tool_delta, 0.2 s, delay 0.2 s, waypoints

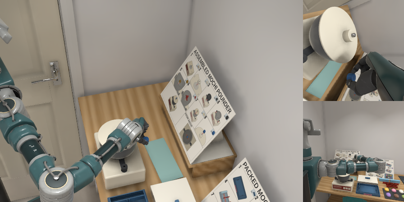R 5 1222 990, 53 84 11, -35 9 93, 7, tips 16 31 124, 16 61 125, 7 45 63, -10 43 56, -22 42 51. Base. Camera 1449, 2 71 70, 100 -3 0

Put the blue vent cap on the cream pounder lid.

R529559426492499487493t505535483i506466482m500499500r500500500l501499501 B500500500
